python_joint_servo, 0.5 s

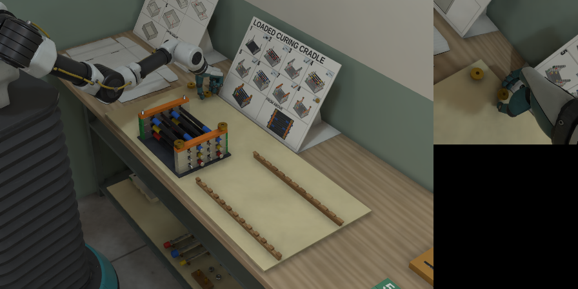R joints 45 0 51 0 -56 -1, 677 -228 26, 0 0 -100, 100 1 0, 40, tips 14 19 124, 24 75 125, 6 74 125, -10 40 66, -22 39 60. Torso joints 348. Base. Camera -695 -1428 1138, 62 52 -59, 64 -77 0
arm.servo_j([0.778, -0.003, 0.891, 0.000, -0.983, -0.013])
arm.gripper.move(0.040)
arm.move_thumb(0.014, 0.019, 0.124)
arm.move_index(0.024, 0.075, 0.125)
arm.move_middle(0.006, 0.074, 0.125)
arm.move_ring(-0.010, 0.040, 0.066)
arm.move_little(-0.022, 0.039, 0.060)
torso.move(0.348)
base.move(0.000, 0.000, 0.000)

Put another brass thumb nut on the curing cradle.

arm.servo_j([0.780, -0.003, 0.884, 0.000, -0.976, -0.013])
arm.gripper.move(0.022)
arm.move_thumb(0.015, 0.031, 0.124)
arm.move_index(0.024, 0.064, 0.125)
arm.move_middle(0.006, 0.063, 0.125)
arm.move_little(-0.021, 0.039, 0.060)
